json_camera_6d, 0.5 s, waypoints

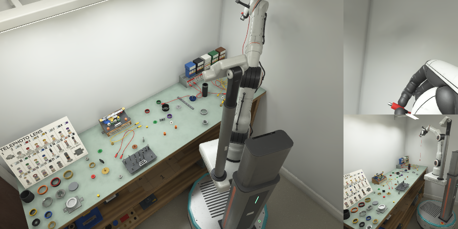R 466 -639 1457, -15 14 98, 51 -84 19, 0, tips 25 53 154, 26 79 156, 9 64 89, -14 61 79, -31 59 72. Base. Camera 2110, -7 -69 -72
{"arm": {"position": [0.466, -0.639, 1.457], "rotation": [-0.848, -0.528, -0.052, 0.510, -0.838, 0.194], "gripper": 0.000, "thumb": [0.025, 0.053, 0.154], "index": [0.026, 0.079, 0.156], "middle": [0.009, 0.064, 0.089], "ring": [-0.014, 0.061, 0.079], "little": [-0.031, 0.059, 0.072]}, "base": [0.000, 0.000, 0.000]}

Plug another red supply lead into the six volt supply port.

{"arm": {"position": [0.509, -0.613, 1.522], "rotation": [-0.763, -0.646, -0.009, 0.631, -0.747, 0.209], "gripper": 0.000, "thumb": [0.026, 0.064, 0.149], "index": [0.027, 0.069, 0.152], "middle": [0.009, 0.064, 0.089], "ring": [-0.014, 0.062, 0.079], "little": [-0.031, 0.059, 0.072]}, "base": [0.000, 0.000, 0.000]}
